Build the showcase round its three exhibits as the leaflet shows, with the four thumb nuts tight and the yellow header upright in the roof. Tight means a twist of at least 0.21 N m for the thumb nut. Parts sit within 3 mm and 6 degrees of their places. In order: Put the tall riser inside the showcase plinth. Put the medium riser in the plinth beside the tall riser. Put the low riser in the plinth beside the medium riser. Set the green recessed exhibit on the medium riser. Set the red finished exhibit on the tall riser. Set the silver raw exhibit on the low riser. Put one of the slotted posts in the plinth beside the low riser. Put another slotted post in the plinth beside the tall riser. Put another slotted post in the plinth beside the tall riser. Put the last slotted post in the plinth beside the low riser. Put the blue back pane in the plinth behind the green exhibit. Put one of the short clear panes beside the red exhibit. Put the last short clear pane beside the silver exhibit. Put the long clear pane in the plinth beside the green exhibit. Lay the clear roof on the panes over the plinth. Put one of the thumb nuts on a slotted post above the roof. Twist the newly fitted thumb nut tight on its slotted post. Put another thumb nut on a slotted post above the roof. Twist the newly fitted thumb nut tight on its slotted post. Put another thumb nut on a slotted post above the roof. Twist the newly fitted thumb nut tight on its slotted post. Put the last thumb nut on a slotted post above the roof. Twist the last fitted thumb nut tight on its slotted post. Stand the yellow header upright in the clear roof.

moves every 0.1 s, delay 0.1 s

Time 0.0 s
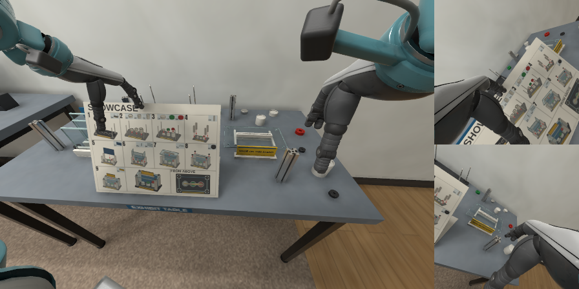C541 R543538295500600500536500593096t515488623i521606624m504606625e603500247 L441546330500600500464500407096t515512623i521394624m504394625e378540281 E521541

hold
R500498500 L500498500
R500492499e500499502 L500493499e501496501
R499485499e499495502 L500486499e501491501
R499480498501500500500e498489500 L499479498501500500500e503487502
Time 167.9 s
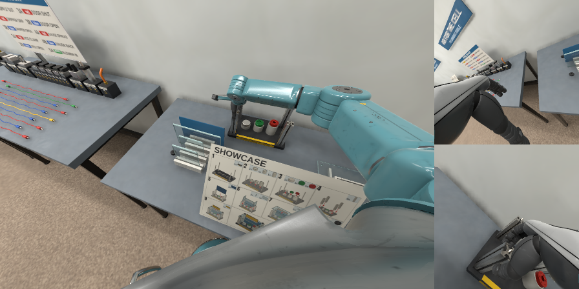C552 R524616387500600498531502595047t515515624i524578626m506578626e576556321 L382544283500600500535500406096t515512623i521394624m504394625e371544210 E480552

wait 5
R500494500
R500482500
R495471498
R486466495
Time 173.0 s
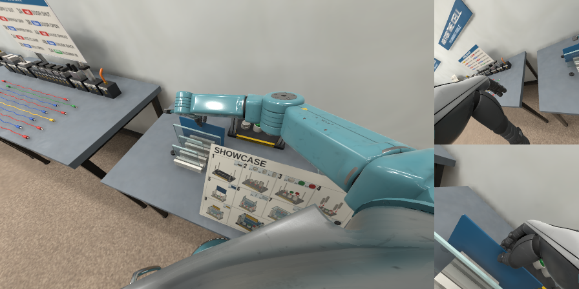C552 R483618372502600505534494594000t515539624i524554625m506554626e542559320 L382544283500600500535500406096t515512623i521394624m504394625e371544210 E480552

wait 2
R500487500m499491495
R500473500
R500459501e505478507
R500451500e504473507
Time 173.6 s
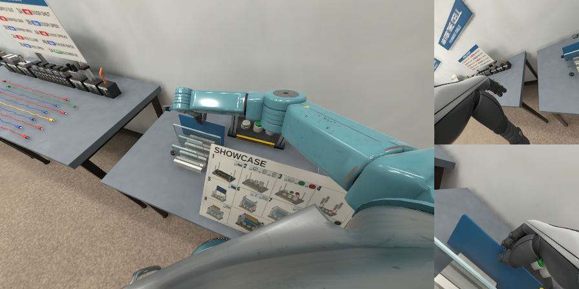C552 R483612372502600505534494594000t515539624i523554625m506554626e542557321 L382544283500600500535500406096t515512623i521394624m504394625e371544210 E480552

R501444500e505472506
R503442501e504472505
R510444504e508472505
R518448508e515474504
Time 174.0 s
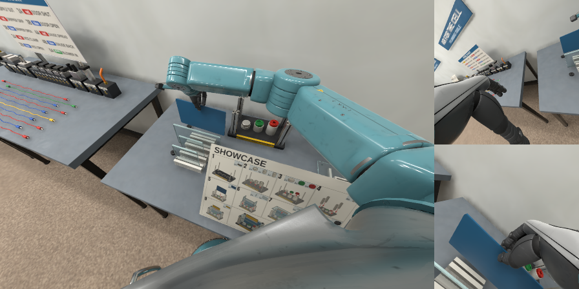C552 R484587373502600506534494594000t515539624i523554625m506553625e546543324 L382544283500600500535500406096t515512623i521394624m504394625e371544210 E480552

R531458514e525479504
R541469518e533484503
R548482521499499499500e537491502
R551491523e541496499
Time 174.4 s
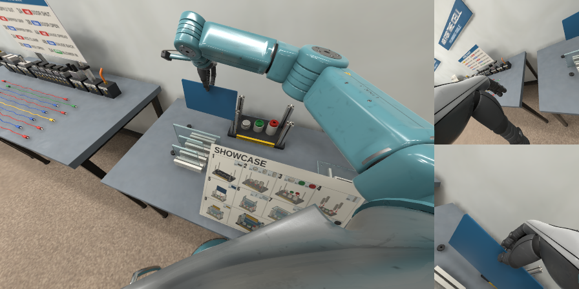C552 R496573378502600505534494594000t515539624i523554625m506553625e554537326 L382544283500600500534500406096t515512623i521394624m504394625e371544210 E480552

R553497523
R553498523499500500500
R553499523
R553499524499500500500
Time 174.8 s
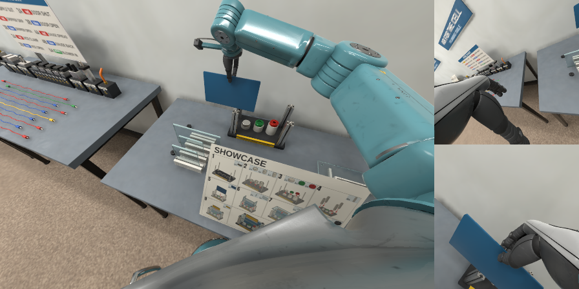C552 R517570387503600504533495594000t515539624i523554625m506553625e570536325 L382544283500600500534500406096t515512623i521394624m504394625e371544210 E480552

R553499523e528499493
R553498523e526497492
R553498523499499499500e522496492
R552499523t501518493i499492497m500492496
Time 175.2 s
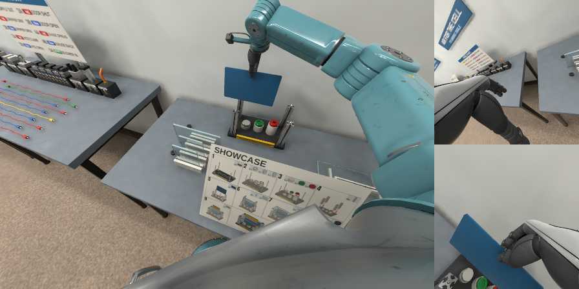C552 R540570397503600503533497594000t515539624i523554625m506553625e582536322 L382544283500600500534500406096t515512623i521394624m504394625e371544210 E480552

R548503521
R542508518500500500500
R528516512
R514519506
